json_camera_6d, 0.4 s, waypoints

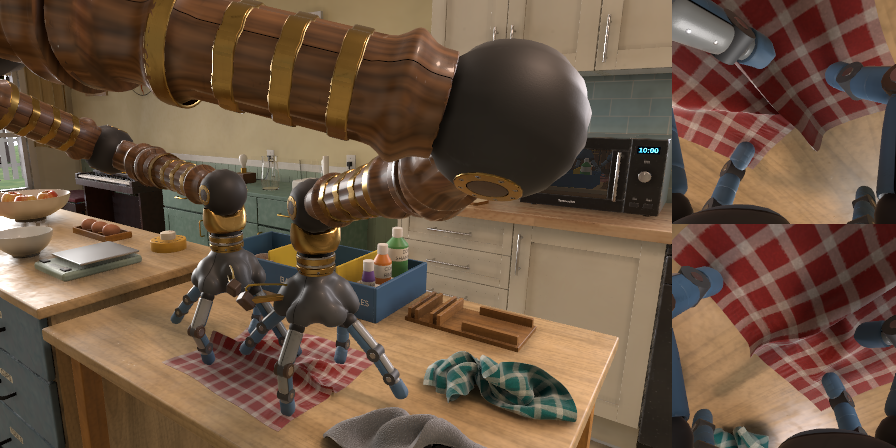R -30 247 791, 0 97 23, 47 -20 86, 145, tips 0 -86 180, 143 0 160, 0 79 180, -142 0 160. L -195 219 918, 1 97 23, -47 21 -86, 107, tips 0 65 178, 140 0 163, 0 -62 178, -144 0 159. Base. Camera 437, 0 -97 -23
{"right": {"position": [-0.030, 0.247, 0.791], "rotation": [-0.884, -0.105, 0.456, 0.468, -0.204, 0.860], "gripper": 0.145, "thumb": [0.000, -0.086, 0.180], "index": [0.143, 0.000, 0.160], "middle": [0.000, 0.079, 0.180], "ring": [-0.142, 0.000, 0.160]}, "left": {"position": [-0.195, 0.219, 0.918], "rotation": [0.882, 0.101, -0.459, -0.470, 0.207, -0.858], "gripper": 0.107, "thumb": [0.000, 0.065, 0.178], "index": [0.140, 0.000, 0.163], "middle": [0.000, -0.062, 0.178], "ring": [-0.144, 0.000, 0.159]}, "base": [0.000, 0.000, 0.000]}

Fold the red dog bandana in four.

{"right": {"position": [-0.031, 0.250, 0.790], "rotation": [-0.883, -0.105, 0.457, 0.468, -0.202, 0.860], "gripper": 0.096, "thumb": [0.000, -0.063, 0.178], "index": [0.130, 0.000, 0.170], "middle": [0.000, 0.054, 0.177], "ring": [-0.129, 0.000, 0.169]}, "left": {"position": [-0.195, 0.221, 0.918], "rotation": [0.882, 0.102, -0.459, -0.471, 0.201, -0.859], "gripper": 0.107, "thumb": [0.000, 0.064, 0.179], "index": [0.144, 0.000, 0.159], "middle": [0.000, -0.062, 0.179], "ring": [-0.144, 0.000, 0.159]}, "base": [0.000, 0.000, 0.000]}
